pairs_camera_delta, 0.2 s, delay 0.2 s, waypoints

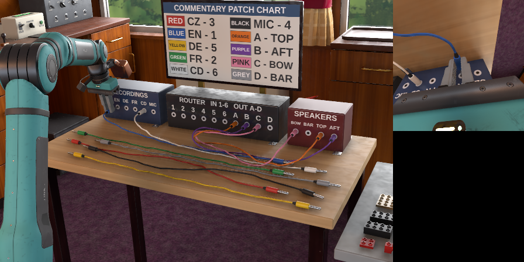R -320 -83 1871, 16 83 54, -88 -13 46, 12. Camera 648, -5 -93 -36

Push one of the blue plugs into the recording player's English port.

position x=+10 y=-6 z=+15 rotation rx=-0.1 ry=-0.7 rz=-0.3 grip=-12
